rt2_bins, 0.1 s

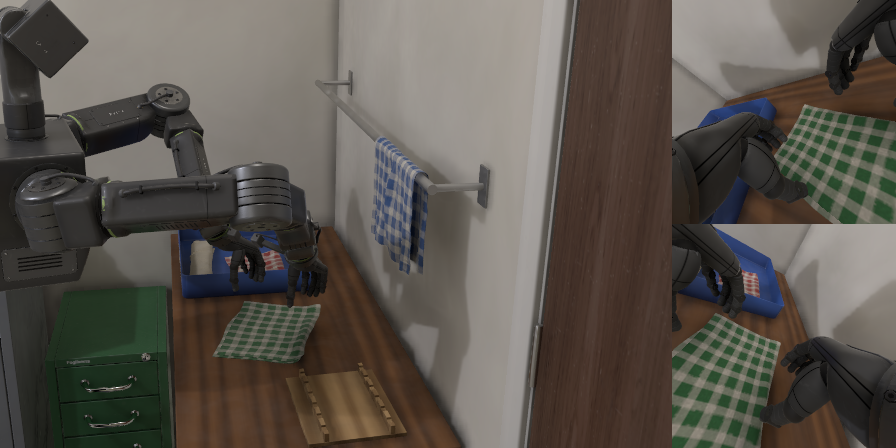R 536 -29 97, -12 7 -99, 73 68 -4, 58, tips 13 4 104, 18 75 105, 3 74 105, -11 75 102, -23 77 91. L 463 79 97, 2 -12 -99, -88 -48 4, 58, tips 13 -5 104, 18 -75 105, 3 -75 106, -11 -75 102, -23 -73 92. Base. Camera -13 -1437 781, 39 86 -33, 92 -40 2

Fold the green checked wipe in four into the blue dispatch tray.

0 128 130 124 129 127 138 73 128 128 128 128 128 128 128 128 128 128 128 128 128 128 128 125 125 124 129 128 139 72 128 128 128 128 128 128 128 128 128 128 128 128 128 128 128 128 128 128
